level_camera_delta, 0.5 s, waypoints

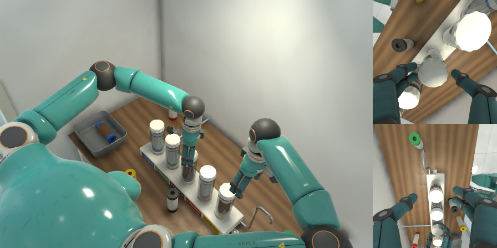R 213 817 517, 0 100 1, -74 0 -67, 69, tips 0 -44 145, 12 43 146, -12 43 146. L 47 922 706, 0 100 1, 17 -1 98, 66, tips 0 41 145, 12 -42 147, -12 -42 147. Base. Camera 1128, 3 73 68, 100 -4 0

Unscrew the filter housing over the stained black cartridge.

R500500500500500500501t500500500i500500500m500501500 L499499500500632502499t500500500i500502500m500500500 B500500500
